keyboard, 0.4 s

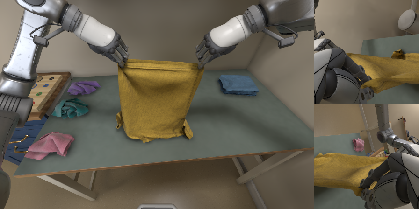R 160 223 419, -22 84 49, -92 -1 -40, 0, tips 20 60 129, 28 66 138, 6 46 130, -11 51 131. L -131 223 423, 23 84 49, -91 0 41, 0, tips 19 -53 131, 26 -63 137, 6 -57 135, -12 -52 131. Base. Head 0 46. Camera 1346, 0 72 69, 100 0 0

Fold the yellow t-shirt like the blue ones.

R> d1 f37 w41 e3 L> d1 f36 w41 q3
